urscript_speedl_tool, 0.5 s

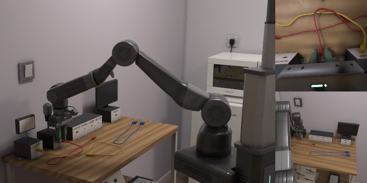R -341 624 1717, 0 100 0, -49 0 -87, 24. Base. Camera 667, 0 22 97, 100 -1 0

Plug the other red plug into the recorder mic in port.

speedl(in_tool([0.021, -0.031, -0.048, 0.00, -0.01, 0.27]), a=5)
rq_move(200)
set_base([0.000, 0.000, 0.000])
